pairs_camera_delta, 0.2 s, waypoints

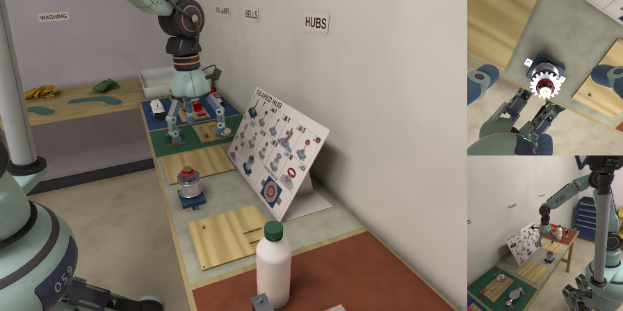R -95 -67 750, 6 87 49, 32 45 -84, 99, tips 0 -58 147, 50 29 147, -50 29 146. Base. Camera 490, -6 -87 -48

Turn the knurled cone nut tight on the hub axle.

position x=+1 y=+2 z=+1 grip=+1 thumb thumb_x=+0 thumb_y=+0 thumb_z=+0 index index_x=+0 index_y=+0 index_z=+0 middle middle_x=+0 middle_y=+0 middle_z=+0 | base forward=+0 left=+0 turn_left=+0.0
